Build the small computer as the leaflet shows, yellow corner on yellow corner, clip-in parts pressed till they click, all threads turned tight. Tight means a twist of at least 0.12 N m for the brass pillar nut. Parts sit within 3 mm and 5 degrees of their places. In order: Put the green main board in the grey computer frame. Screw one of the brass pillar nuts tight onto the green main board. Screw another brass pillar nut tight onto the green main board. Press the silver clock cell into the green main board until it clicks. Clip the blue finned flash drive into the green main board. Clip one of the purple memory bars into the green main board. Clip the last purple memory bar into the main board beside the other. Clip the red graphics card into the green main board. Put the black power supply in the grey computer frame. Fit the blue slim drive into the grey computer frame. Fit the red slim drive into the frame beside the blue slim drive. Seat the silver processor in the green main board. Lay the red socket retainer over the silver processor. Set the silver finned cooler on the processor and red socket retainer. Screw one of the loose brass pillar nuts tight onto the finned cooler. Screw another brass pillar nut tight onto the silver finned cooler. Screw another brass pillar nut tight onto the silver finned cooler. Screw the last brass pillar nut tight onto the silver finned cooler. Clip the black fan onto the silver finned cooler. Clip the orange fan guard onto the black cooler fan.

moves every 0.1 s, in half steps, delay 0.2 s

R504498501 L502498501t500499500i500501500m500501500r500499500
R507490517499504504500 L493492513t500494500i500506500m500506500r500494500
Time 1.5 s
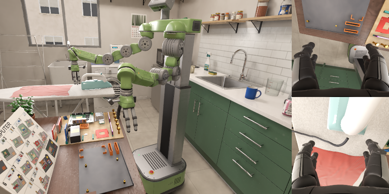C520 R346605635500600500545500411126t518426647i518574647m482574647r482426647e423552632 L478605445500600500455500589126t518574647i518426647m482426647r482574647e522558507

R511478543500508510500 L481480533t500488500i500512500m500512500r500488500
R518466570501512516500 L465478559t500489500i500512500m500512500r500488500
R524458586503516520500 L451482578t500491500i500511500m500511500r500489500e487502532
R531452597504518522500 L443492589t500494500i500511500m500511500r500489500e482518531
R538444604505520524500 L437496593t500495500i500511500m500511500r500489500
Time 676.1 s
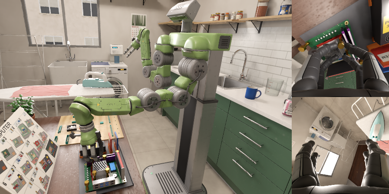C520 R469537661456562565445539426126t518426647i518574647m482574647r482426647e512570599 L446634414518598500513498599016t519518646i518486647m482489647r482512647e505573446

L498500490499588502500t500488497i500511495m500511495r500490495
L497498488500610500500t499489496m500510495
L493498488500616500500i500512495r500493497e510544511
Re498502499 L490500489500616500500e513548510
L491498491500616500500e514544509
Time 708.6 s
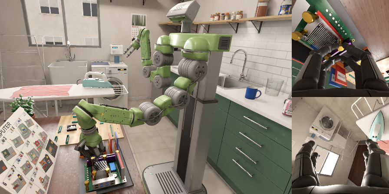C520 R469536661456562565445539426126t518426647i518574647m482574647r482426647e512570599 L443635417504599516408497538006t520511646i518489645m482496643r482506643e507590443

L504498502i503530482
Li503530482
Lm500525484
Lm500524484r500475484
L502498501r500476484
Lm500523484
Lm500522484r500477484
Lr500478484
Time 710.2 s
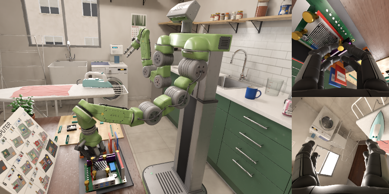C520 R469537661456562565445539426126t518426647i518574647m482574647r482426647e512570599 L443635417504599516408497538010t520513647i518487646m482491642r482512643e507589443

Li500492501m500492503r500505502
Li500491501m500492503r500505502
Li500492501
Lt499501500i500497501r500502501
Li500502500m500499501
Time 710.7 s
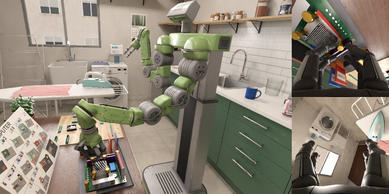C520 R469537661456562565445539426126t518426647i518574647m482574647r482426647e512570599 L443635417504599516408497538023t519519647i518480646m482482646r482518645e507590443

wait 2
L505490504
L505484507500490500500m500501500r500499500
L500486509501456498500
L493494505503418499500
L490498502502398501500
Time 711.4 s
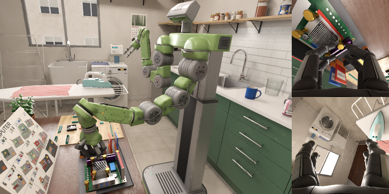C520 R469537661456562565445539426126t518426647i518574647m482574647r482426647e512570599 L443633418503599516406497533023t518519647i518480646m482480647r482519646e508589443

L489498499500396500500
L490498497500396500500
L491500496500402500500
L495506496500436500500
L499510497
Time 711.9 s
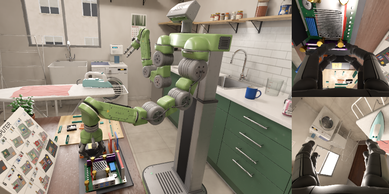C520 R469536661456562565445539426126t518426647i518574647m482574647r482426647e512570599 L440633418490598514411498455023t518519647i518480646m482481647r482519646e512591445

L503510499
L503504499499500502500
hold
hold
hold
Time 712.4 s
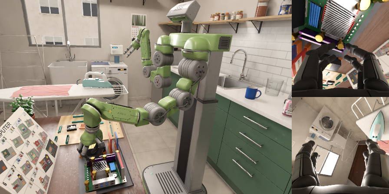C520 R469537661456562565445539426126t518426647i518574647m482574647r482426647e512570599 L439635417486598511427497431023t518519647i518480646m482481647r482519646e514592446

hold
L499498502t500495500i500505500m500505500r500496500
L498500504
Lt500495500m500505500
Lt500495500i500505500m500505500r500496500
Lt500500499i500501500m500505500r500496501
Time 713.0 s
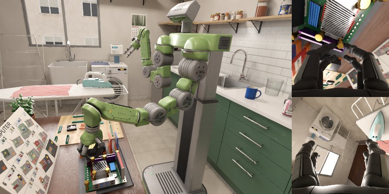C520 R469537661456562565445539426126t518426647i518574647m482574647r482426647e512570599 L439635418486598511427497431016t518516647i518484647m482485647r482516646e513592447

hold
Lt500497499i500502499m500501500r500499500
Lt500488496i500515494m500513494r500488494
Lt500479491i500528486m500524486r500476486
Lt500474487i500535480m500531480r500470481
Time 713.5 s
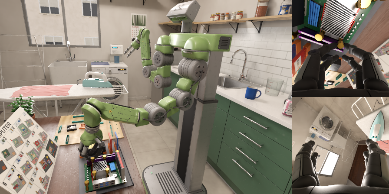C520 R469537661456562565445539426126t518426647i518574647m482574647r482426647e512570599 L439635418486598511427497431015t518515647i518485647m482490647r482512647e513592447

Lm500526483r500474484
Lm500525484
hold
hold
L502496501
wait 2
L502496501500502500500
hold
L502496501500502500500
L502496501500504500500
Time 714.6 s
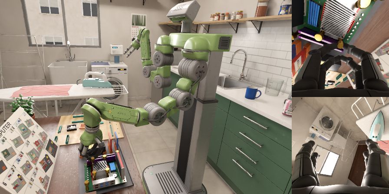C520 R469536661456562565445539426126t518426647i518574647m482574647r482426647e512570599 L439635418486598511427497432011t518513646i518486646m482496643r482506643e513592447

L504496502500516500500
L505496503500526500500
L505496503500532500500
L505496503500532500500
L506496501500532500500
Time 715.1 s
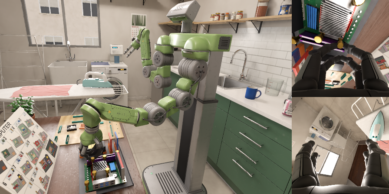C520 R469536661456562565445539426126t518426647i518574647m482574647r482426647e512570599 L439635418488598513417497445011t519513646i518486646m482496643r482506643e513592446

L508496502500534500500
L508496502500534500500
L507498499498530499500
L506498496498520499500
hold
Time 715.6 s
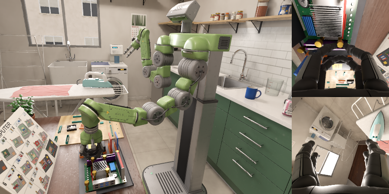C520 R469537661456562565445539426126t518426647i518574647m482574647r482426647e512570599 L440635420492598516405497468010t519512646i518486646m482496643r482506643e512591445

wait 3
L503500499500500500500
hold
hold
Li501535479
L503498499500500500500
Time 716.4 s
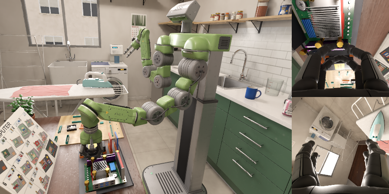C520 R469537661456562565445539426126t518426647i518574647m482574647r482426647e512570599 L440635420493598517404497473010t519512646i518486646m482496643r482506643e511591445

hold
Lm500524484r500475485
Lr500476485
Lt500484492i500526487m500516490r500484490
Lt500495498i500508497m500503497r500497497
Lt501501500i500499500m500497500r500503500
Lt501502500i500498500m500495500r500504500
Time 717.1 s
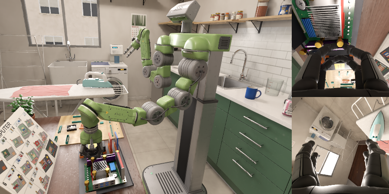C520 R469537661456562565445539426126t518426647i518574647m482574647r482426647e512570599 L440635420493598517404498474009t518512646i518486646m482496643r482507643e511591445

Lt501502500i500498500m500495501r500505501
Lt500502500i500498500
L503500499t500505500i500496500m500492502r500506502
Li500496500m500491502r500507502
Li500498500m500492502r500507502
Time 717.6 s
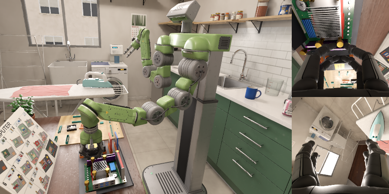C520 R469537661456562565445539426126t518426647i518574647m482574647r482426647e512570599 L440635420493598517404498473018t519516646i518482647m482489644r482512644e511590445

Lm500495502r500505502
Li500501500
Lm500498501
hold
Lm500500501
Lm500501500
Lm500501500
hold
L503494499t500504500i500497500m500496500r500503500
L504480497t500509500i500491500m500491500r500509500
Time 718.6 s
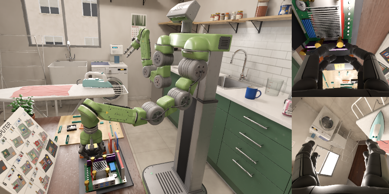C520 R469537661456562565445539426126t518426647i518574647m482574647r482426647e512570599 L440635420493598517404498473022t519519646i518481647m482481647r482520647e511591445

L503464499500498500500t500514500i500486500m500485500r500514500
L498454514500488500500t500517500i500482500m500483500r500517500
L489452537501472498500t500516500i500483500m500483500r500517500
L479468567503450495500
L471484593502434492500
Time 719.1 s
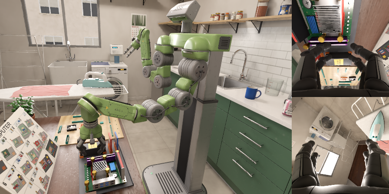C520 R469536661456562565445539426126t518426647i518574647m482574647r482426647e512570599 L439626423492598516407498464059t519538646i518463647m482463647r482537647e511586446

L466496603502426492500
L463498604502424492500
L466502604502424492500
L466504603500422491500
L467510602498424490500
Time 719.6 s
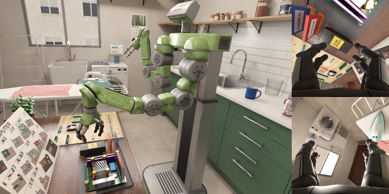C520 R469537661456562565445539426126t518426647i518574647m482574647r482426647e512570599 L430625448490599511447504416070t519543646i518457647m482457647r482543647e509584459

L464514603498424490500
L464522603496424489500
L466528599496426489500e458476551
L472536586495436491500e459480545
L477542567496450494500e465484536
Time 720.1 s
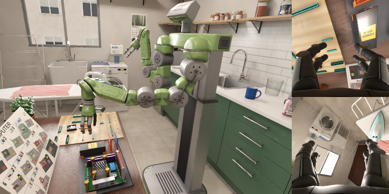C520 R469537661456562565445539426126t518426647i518574647m482574647r482426647e512570599 L422629472495600503506503400070t519543646i518457647m482457647r482543647e502579470

Re498500499 L486546542497468496500e475496524
L495542520500482500500
L500524504
hold
L503498499
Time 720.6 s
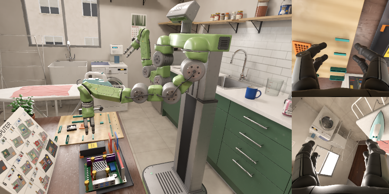C520 R469537661456562565445539426126t518426647i518574647m482574647r482426647e512570599 L417640485500600499538499408070t519543646i518457647m482457647r482543647e494576479

L503500499500500500500
hold
hold
L503498499
hold
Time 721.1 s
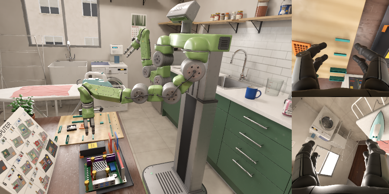C520 R469537661456562565445539426126t518426647i518574647m482574647r482426647e512570599 L417640485500600499539499408070t519543646i518457647m482457647r482543647e494577479

L504498497
hold
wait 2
B503497500
B511488500
L500498500 B521476500
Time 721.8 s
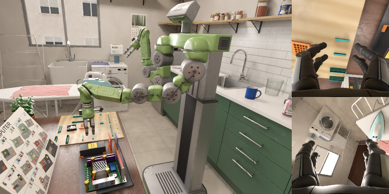C520 R469536661456562565445539426126t518426647i518574647m482574647r482426647e511570600 L417640485500600499538499408070t519543646i518457647m482457647r482543647e494577479

B530465499
B536458499
B540455499
B540455499
B536459499
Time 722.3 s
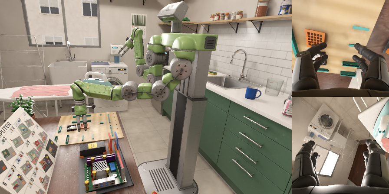C520 R452537673456562565445539426126t518426647i518574647m482574647r482426647e497570609 L400640496500600499538499408070t519543646i518457647m482457647r482543647e480576488

B529467499
B519478499
B509490500
hold
hold
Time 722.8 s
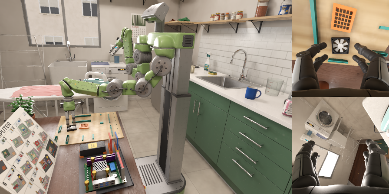C520 R432537686456562565445539426126t518426647i518574647m482574647r482426647e477570622 L380640509500600499538499407070t519543646i518457647m482457647r482543647e459577502

hold
hold
hold
hold
hold
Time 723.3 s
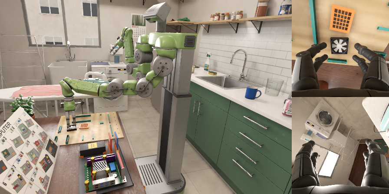C520 R433537685456562565445539426126t518426647i518574647m482574647r482426647e475570623 L381640509500600499538499408070t519543646i518457647m482457647r482543647e458576502

hold
hold
hold
L501516498e496492498
L501534498503498499500
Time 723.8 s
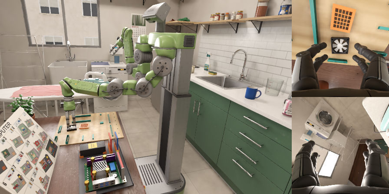C520 R433536685456562565445539426126t518426647i518574647m482574647r482426647e476570623 L381640509500600499538499408070t519543646i518457647m482457647r482543647e458577502

L502540496
L504538497
L504526497499500502500
L503518499
L502508501
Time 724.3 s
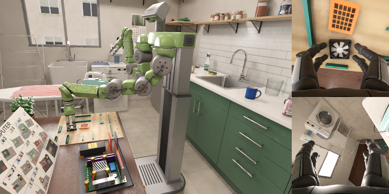C520 R433537685456562565445539426126t518426647i518574647m482574647r482426647e476570623 L381649508501600500539500408070t519543646i518457647m482457647r482543647e457578501

hold
hold
hold
Lt500494500i500505500m500505500r500494500
Lt500489500i500511500m500511500r500489500
Lt500496500i500506500m500506500r500494500
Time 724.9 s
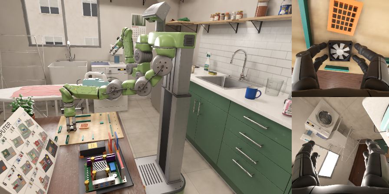C520 R433537685456562565445539426126t518426647i518574647m482574647r482426647e476570623 L380650509500600500539500408070t519543646i518457647m482457647r482543647e457578502

Lt500487497i500520496m500520496r500480496
Lt500477494i500533490m500533490r500468490
Lt500470491i500541485m500541485r500459485
hold
Lm500539486r500461486
hold
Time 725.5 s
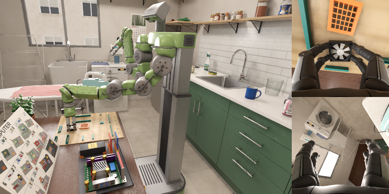C520 R433537685456562565445539426126t518426647i518574647m482574647r482426647e476570623 L380650508500600500539500408053t519534646i518465646m482465646r482534646e457578502

Lt500473491
hold
L504488497e498484499
L504472497e500480500
L509452491500496500500e507486494
L520436476500490500500
L532428455500482500500
L549430434500474500500
L560440420501466498500
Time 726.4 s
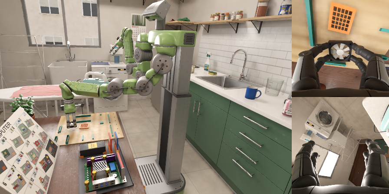C520 R433537685456562565445539426126t518426647i518574647m482574647r482426647e476570622 L383640505499600500543500410053t519534646i518465646m482465646r482534646e461576499

L565450409501462498500
L567460405501462498500
L569466404499460497500
L569472404500460496500
L570478403502460496500
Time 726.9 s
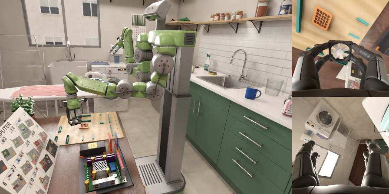C520 R433537685456562565445539426126t518426647i518574647m482574647r482426647e476570622 L398626484499600500568501427053t519534646i518465646m482465646r482534646e476575490

L570482403501458498500
L571486401499458497500
L571490401499458497500e538506471
L573494402499458497500
L572498404501458498500
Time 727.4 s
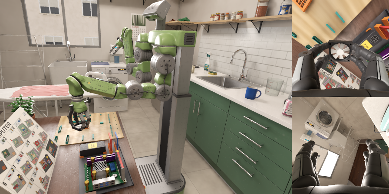C520 R433537685456562565445539426126t518426647i518574647m482574647r482426647e476570623 L415621460500600500590501456053t519534646i518465646m482465646r482534646e488574482

L570498403500460500500
L570500403498460499500
L570498403498460499500
L571500405499458497500
L569500404499458497500
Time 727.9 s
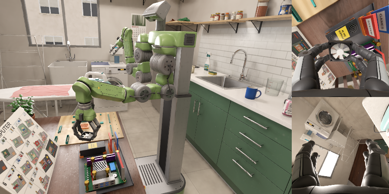C520 R433536685456562565445539426126t518426647i518574647m482574647r482426647e476570623 L433621435499600500600501491053t519534646i518465646m482465646r482534646e496574476

L566502407498462499500
L562506414500464500500
L553516430498470499500
L536526451498480499500
L521526474498490499500
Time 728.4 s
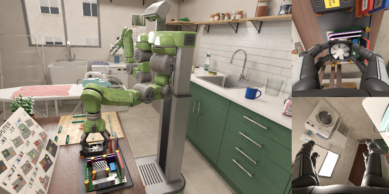C520 R433536685456562565445539426126t518426647i518574647m482574647r482426647e476570623 L448622413500600501597500523053t519534646i518465646m482465646r482534646e499573468

hold
hold
hold
L502500501
L500508500499498502500
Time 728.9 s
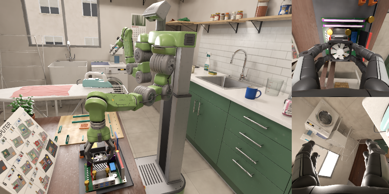C520 R433536685456562565445539426126t518426647i518574647m482574647r482426647e475570623 L453626406501600501595499532053t519534646i518465646m482465646r482534646e500575465

L495522502499496502500
L495530502500496500500
L497526501
L502518501
L502508501
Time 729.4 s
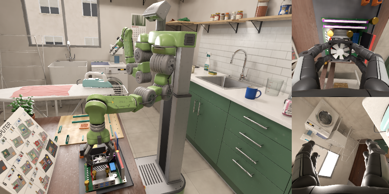C520 R433536685456562565445539426126t518426647i518574647m482574647r482426647e476570623 L452630407500600500594500534053t519534646i518465646m482465646r482534646e500577466

hold
hold
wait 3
L501500503
hold
hold
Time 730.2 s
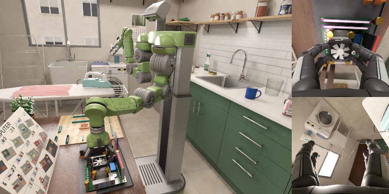C520 R433536685456562565445539426126t518426647i518574647m482574647r482426647e476570623 L452633407500600500594500534053t519534646i518465646m482465646r482534646e500578466

L500498500
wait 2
L503500499
L505500498
L505502498
L503504499
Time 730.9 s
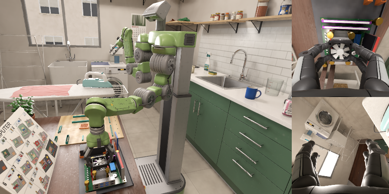C520 R433536685456562565445539426126t518426647i518574647m482574647r482426647e475570623 L452633407500600500594500534053t519534646i518465646m482465646r482534646e500579466

L503506499
L503506499
L502506501
L502506501
L502508501
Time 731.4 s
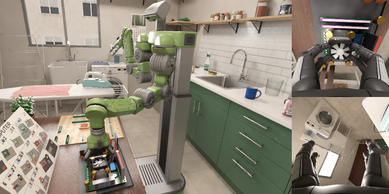C520 R433536685456562565445539426126t518426647i518574647m482574647r482426647e476570623 L452634406500600500594500534053t519534646i518465646m482465646r482534646e500579466

L501506498
hold
L503502499500498500500
hold
hold
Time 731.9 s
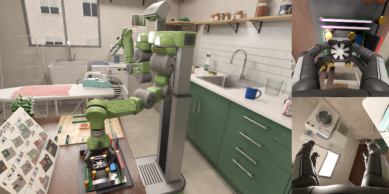C520 R433537685456562565445539426126t518426647i518574647m482574647r482426647e475570623 L452636407500600500594500535053t519534646i518465646m482465646r482534646e500580466

L503506499
L503510499
L503514499
L503516499
L503520499501500498500
L501524498
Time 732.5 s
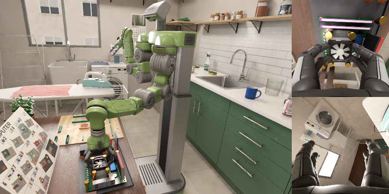C520 R433537685456562565445538426126t518426647i518574647m482574647r482426647e475570623 L452636407500600500594500535053t519534646i518465646m482465646r482534646e500580466

L503528499
L503530499
L503530499
hold
L503522499
L503514499
